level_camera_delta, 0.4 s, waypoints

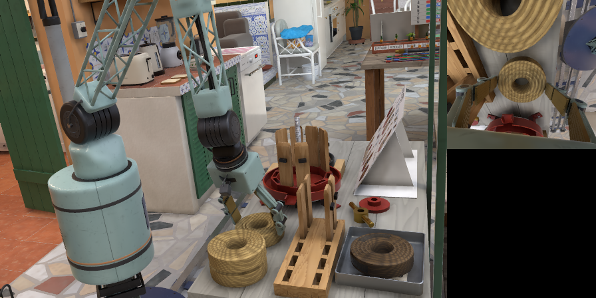R 17 643 1172, 20 94 27, -81 0 59, 137. Base. Camera 690, -4 33 94, 99 13 0

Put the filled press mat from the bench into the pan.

R500470500500502500491 B500500500
